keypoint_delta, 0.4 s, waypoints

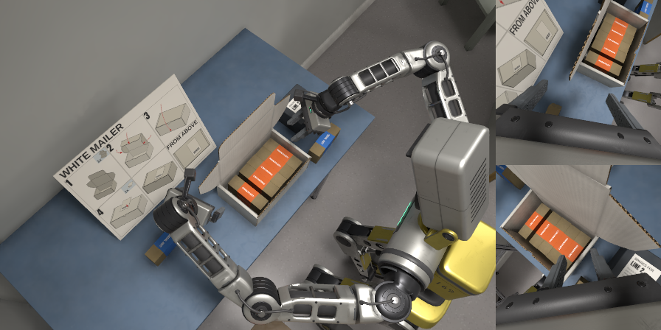R 168 1051 581, -49 87 -8, -16 0 99, 46. L -92 1032 352, 22 86 45, 89 0 -45, 110. Base. Camera 1217, 3 91 41, 100 -3 0

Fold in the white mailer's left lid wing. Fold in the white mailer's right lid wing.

R527485603536500466491500450 L500500500 B500500500
